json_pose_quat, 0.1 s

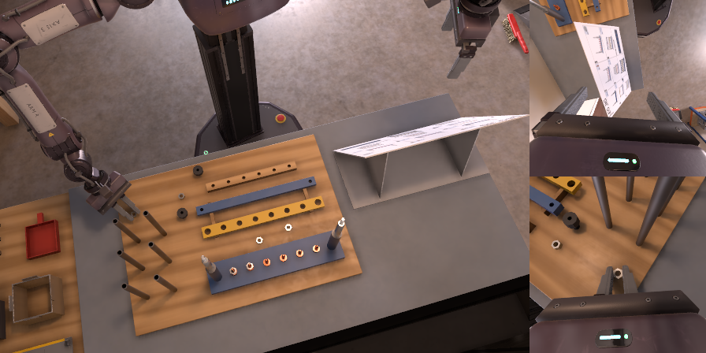R 296 -481 33, 52 25 -82, 44 -90 0, 16. L 464 297 475, 0 0 -100, -86 50 0, 110. Base. Camera 831 -284 1216, -36 15 -92, 45 89 -3
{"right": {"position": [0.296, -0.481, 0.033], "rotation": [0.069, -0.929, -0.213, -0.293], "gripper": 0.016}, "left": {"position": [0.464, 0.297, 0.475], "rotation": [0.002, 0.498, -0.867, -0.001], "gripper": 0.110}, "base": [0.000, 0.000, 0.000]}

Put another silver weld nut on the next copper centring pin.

{"right": {"position": [0.301, -0.472, 0.056], "rotation": [0.067, -0.931, -0.205, -0.294], "gripper": 0.000}, "left": {"rotation": [0.002, 0.498, -0.867, 0.000]}}
